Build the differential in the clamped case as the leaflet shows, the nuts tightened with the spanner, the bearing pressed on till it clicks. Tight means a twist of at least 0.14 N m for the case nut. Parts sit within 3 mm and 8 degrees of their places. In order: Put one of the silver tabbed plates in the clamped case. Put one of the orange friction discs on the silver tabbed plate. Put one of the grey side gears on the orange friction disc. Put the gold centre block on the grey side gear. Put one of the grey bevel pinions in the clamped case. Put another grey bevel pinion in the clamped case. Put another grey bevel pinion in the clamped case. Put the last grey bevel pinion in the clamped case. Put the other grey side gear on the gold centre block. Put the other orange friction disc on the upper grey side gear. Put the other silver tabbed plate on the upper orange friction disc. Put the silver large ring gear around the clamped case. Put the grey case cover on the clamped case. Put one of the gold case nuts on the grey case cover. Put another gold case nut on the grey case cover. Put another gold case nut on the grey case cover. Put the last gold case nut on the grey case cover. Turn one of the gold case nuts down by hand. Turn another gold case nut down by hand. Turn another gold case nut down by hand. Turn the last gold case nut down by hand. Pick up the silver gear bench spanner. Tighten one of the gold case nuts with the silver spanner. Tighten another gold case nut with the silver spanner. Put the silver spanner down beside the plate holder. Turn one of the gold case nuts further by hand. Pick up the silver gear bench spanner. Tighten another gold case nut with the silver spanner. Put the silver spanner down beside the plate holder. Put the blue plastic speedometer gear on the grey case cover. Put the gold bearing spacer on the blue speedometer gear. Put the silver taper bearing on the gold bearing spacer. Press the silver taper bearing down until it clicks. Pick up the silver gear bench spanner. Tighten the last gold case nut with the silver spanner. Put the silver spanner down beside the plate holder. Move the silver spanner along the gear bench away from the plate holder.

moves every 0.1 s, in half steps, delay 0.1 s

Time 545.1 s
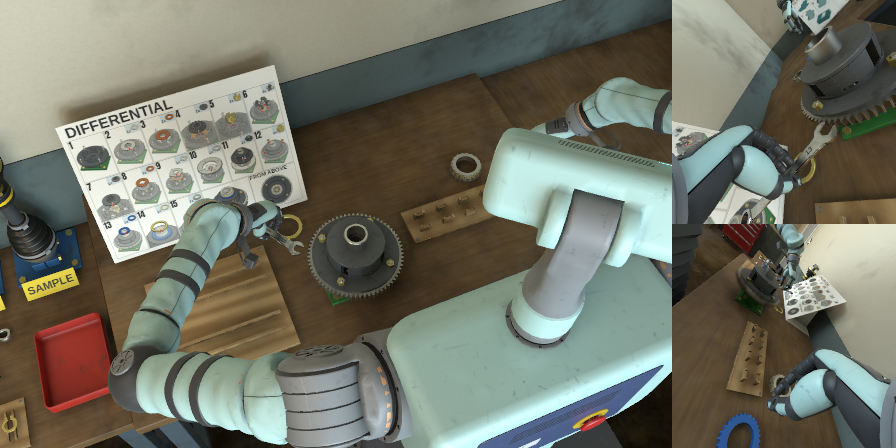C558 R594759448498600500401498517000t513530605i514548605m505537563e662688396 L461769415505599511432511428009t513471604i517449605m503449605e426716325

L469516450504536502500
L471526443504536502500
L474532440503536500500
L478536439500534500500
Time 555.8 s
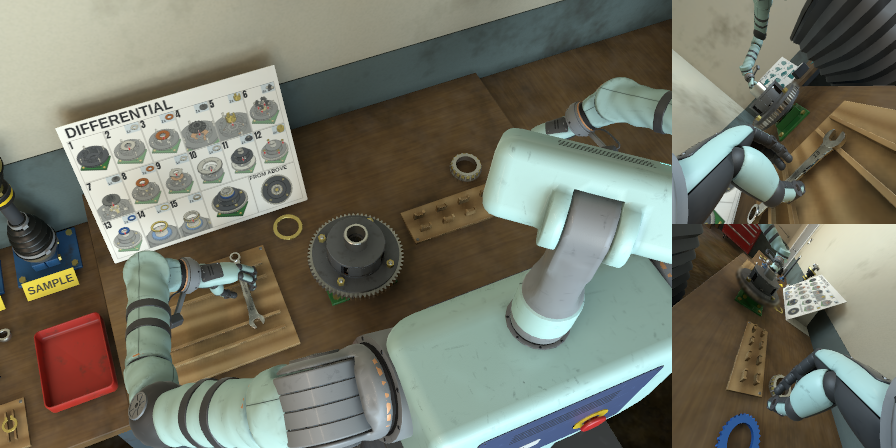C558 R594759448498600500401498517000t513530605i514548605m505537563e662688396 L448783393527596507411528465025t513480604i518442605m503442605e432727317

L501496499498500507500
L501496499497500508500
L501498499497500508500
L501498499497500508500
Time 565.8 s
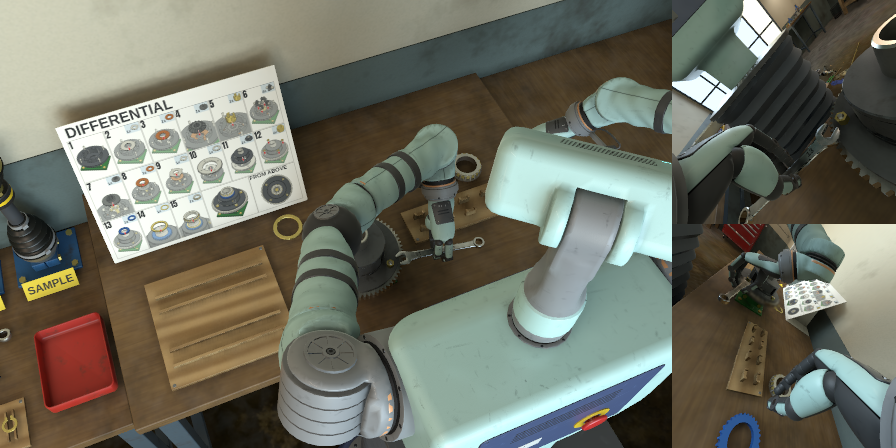C558 R595759449498600500401498517000t513530605i514548605m505537563e662687396 L542768404501600493479507598010t513472604i517450605m503449605e492709378

L487500498500496500500e491494502
L487498498500496500500
L489498497
L490498495500498500500t501492498i500505499
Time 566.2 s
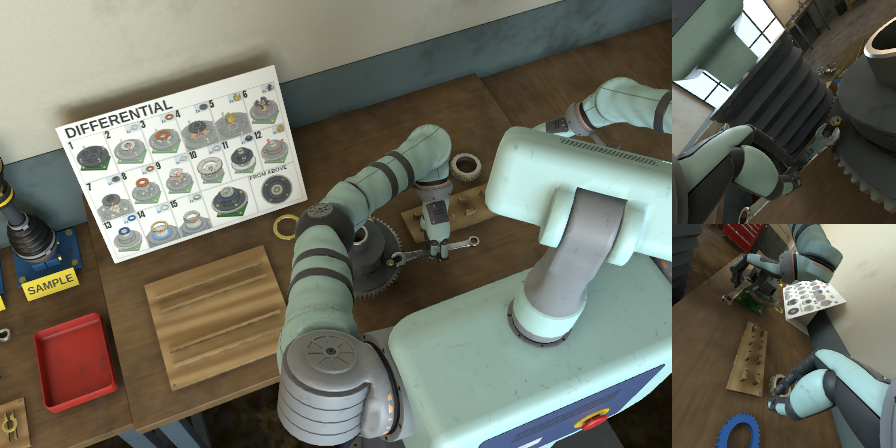C558 R595759449498600500401498517000t513530605i514548605m505537563e662687396 L539769404501600493476507597010t513472604i517450605m503449605e490709378

L492498494
L492496494
L492496494
L492498494
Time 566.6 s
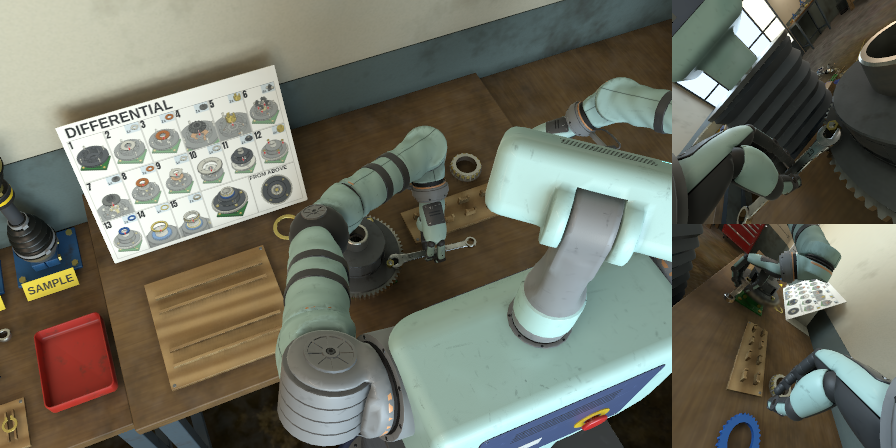C558 R595759449498600500401498517000t513530605i514548605m505537563e662687396 L538769404501600493476507597010t513472604i518450606m503449605e487709378

hold
L499496496
hold
hold
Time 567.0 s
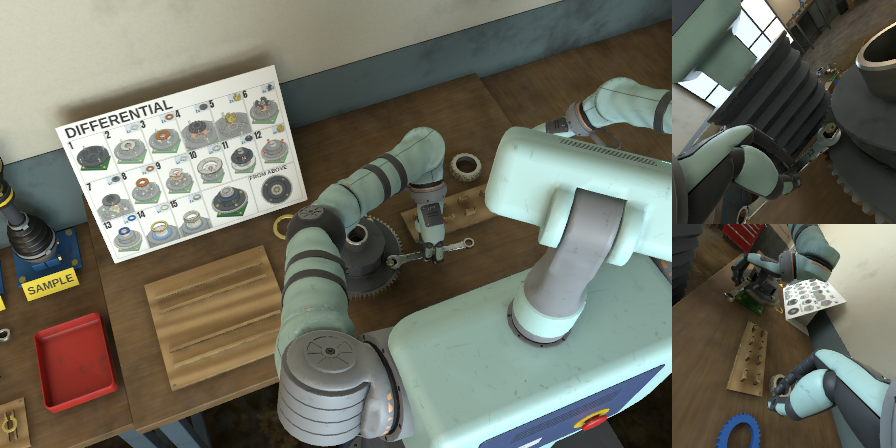C558 R595759449498600500401498517000t513530605i514548605m505537563e662687396 L537769403501600493476507597010t513472604i518450606m503449605e487709378

L493496495
L491496492500502500500
L494496487500512500500
L498496483500524500500
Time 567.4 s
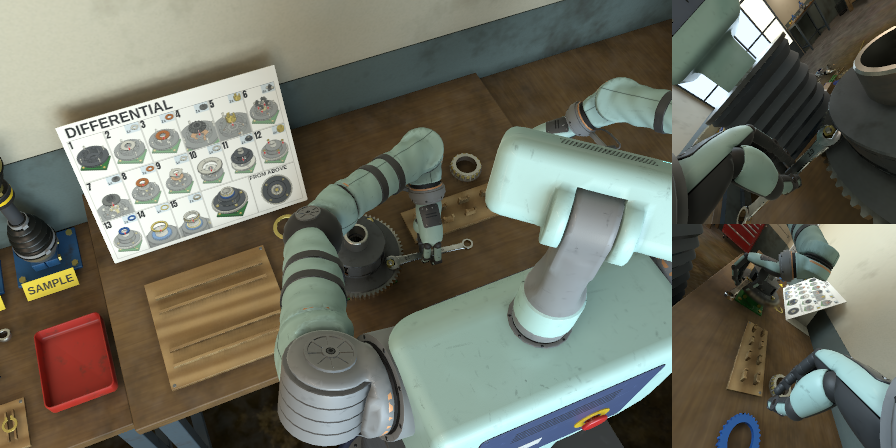C558 R595759449498600500401498517000t513530605i514548605m505537563e662687396 L536769402501600493479507598010t513472604i518450606m503449605e486710378

L502496482500528500500
L501498480500528500500
L500498479500528500500
L498496480500530500500
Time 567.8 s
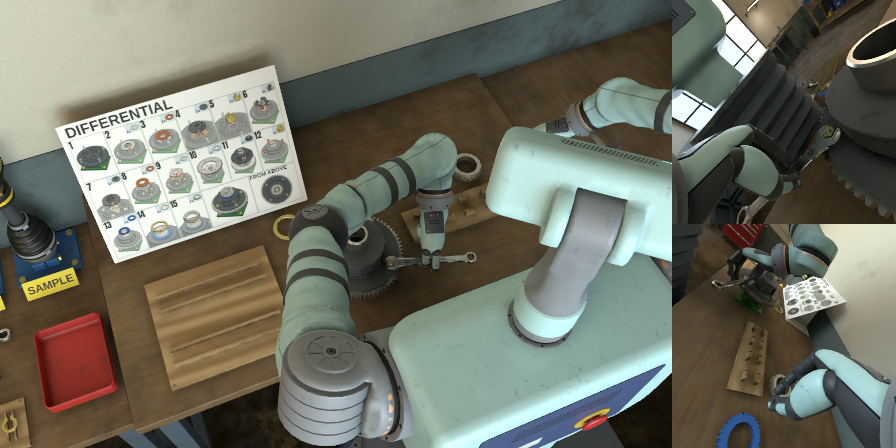C558 R595759449498600500401498517000t513530605i514548605m505537563e662687396 L537769398500600493501507600010t513472604i518450606m503449605e488709378

L498496480500530500500
L498496480500528500500
L495496480500528500500
L494496481500528500500
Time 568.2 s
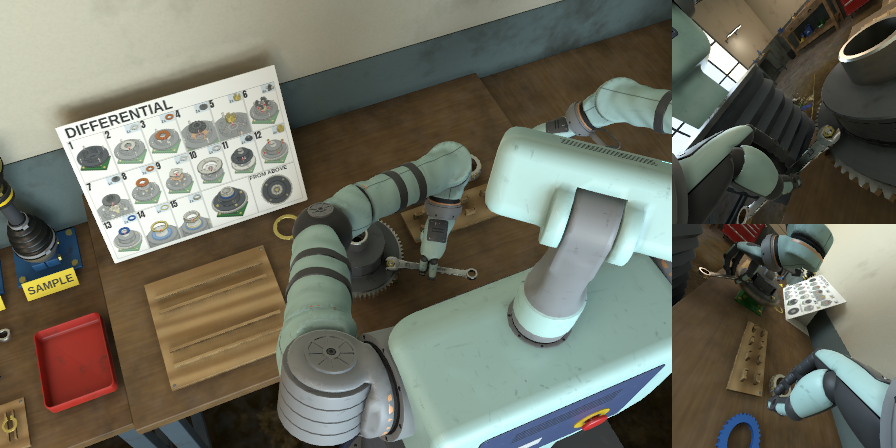C558 R595759449498600500401498517000t513530605i514548605m505537563e662687396 L536769395498600493523507597010t513472604i518450606m503449605e489708378

L494498481500528500500
L494498481500528500500
L495496488500518500500
L497496494
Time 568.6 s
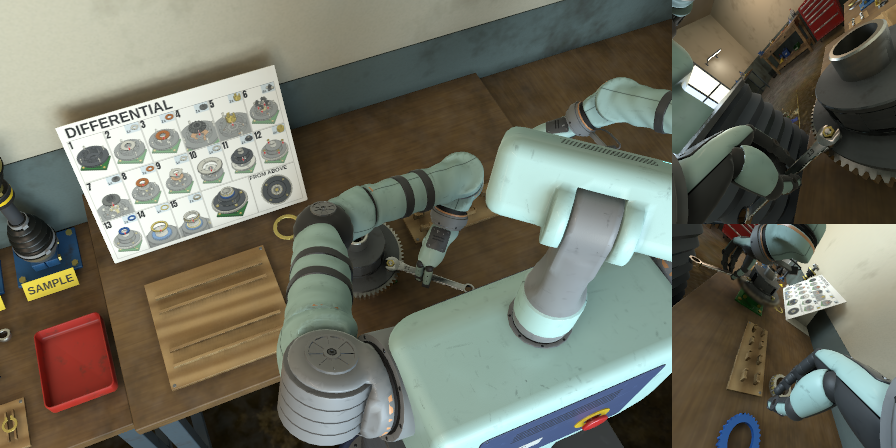C558 R595759449498600500401498517000t513530605i514548605m505537563e662687396 L535769392497600494540507591010t513472604i518450606m503449605e490708379

hold
hold
L496496493500510500500
L494496487500518500500
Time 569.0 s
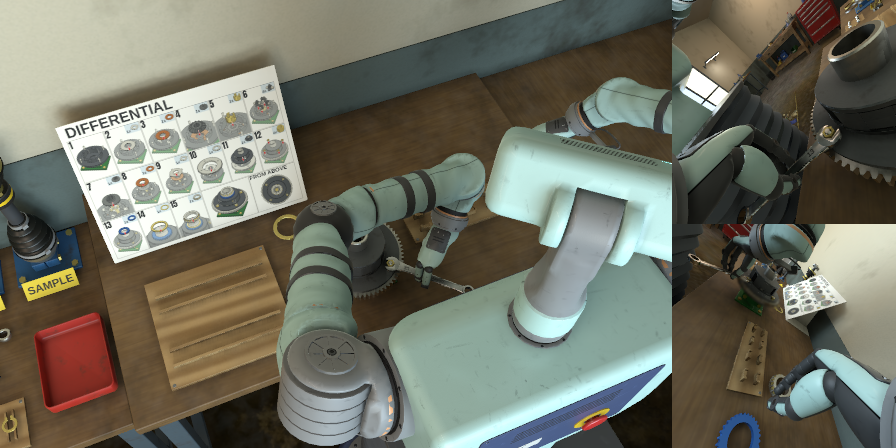C558 R595759449498600500401498517000t513530605i514548605m505537563e662687396 L535769391497600494543507590010t513472604i518450606m503449605e490708379

L495498488500514500500e501492504
Le503492503
hold
hold
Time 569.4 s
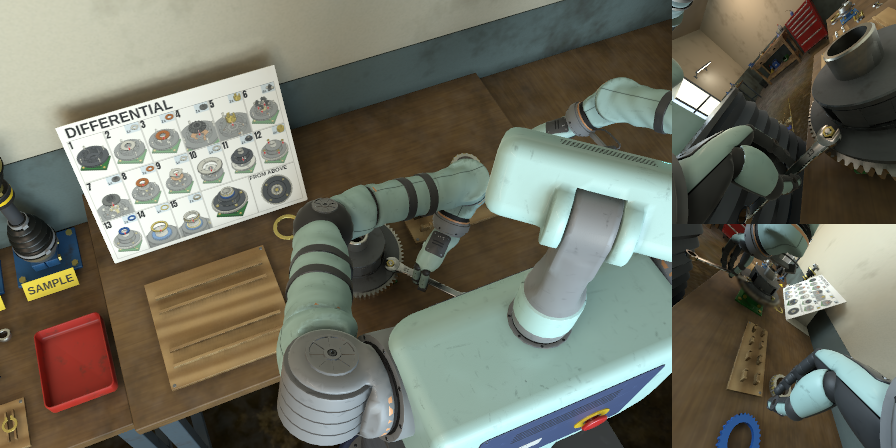C558 R595759449498600500401498517000t513530605i514548605m505537563e662687396 L535769390496600494549507587010t513472604i518450606m503449605e489707379

L503496497
L507496496500498500500
L512496495e514490504
L515496492501498499500e515488505
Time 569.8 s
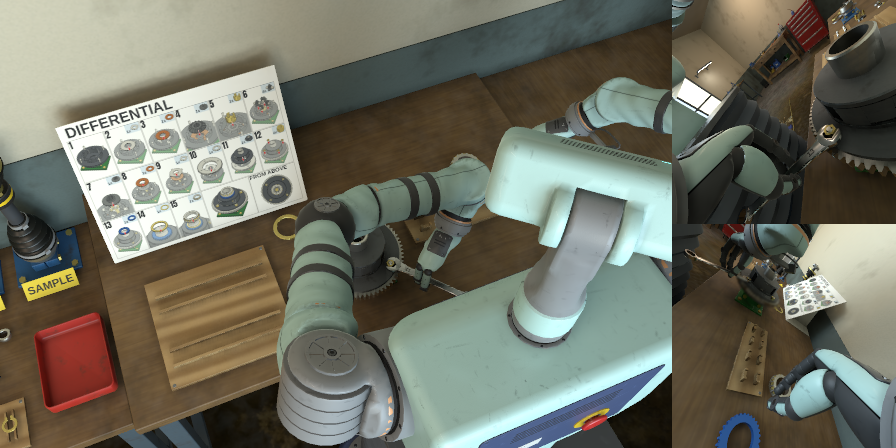C558 R595759449498600500401498517000t513530605i514548605m505537563e662687396 L536769390496600494548508587010t513472604i518450606m503449605e491706380

L517496492e518492502
L519496494500498500500
L517496501500490500500
L516496509500480500500
